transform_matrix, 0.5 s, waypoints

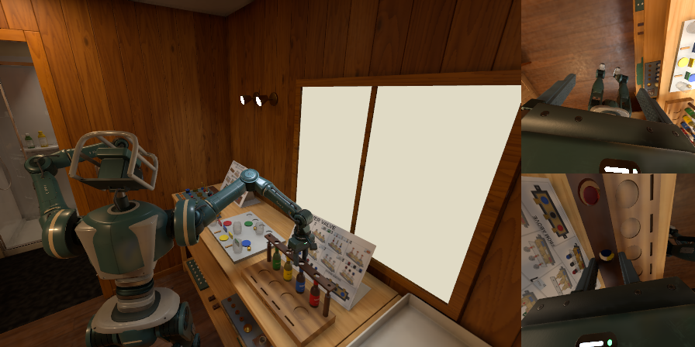R -16 -664 197, 0 0 -100, -42 91 0, 38. L 400 116 435, 0 0 -100, 0 -100 0, 110. Base. Camera -795 -366 893, 93 -15 -34, -16 -99 0
right matrix: -0.907 -0.420 0.005 -0.016 -0.420 0.908 0.003 -0.664 -0.006 0.001 -1.000 0.197; gripper: 0.038
left matrix: 1.000 0.001 0.000 0.400 0.001 -1.000 -0.001 0.116 0.000 0.001 -1.000 0.435; gripper: 0.110
base: 0.000 0.000 0.000

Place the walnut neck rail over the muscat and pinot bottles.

right matrix: -0.912 -0.410 0.002 -0.015 -0.410 0.912 0.000 -0.665 -0.002 0.000 -1.000 0.178; gripper: 0.000
left matrix: 1.000 0.001 0.000 0.400 0.001 -1.000 -0.001 0.116 0.000 0.001 -1.000 0.434
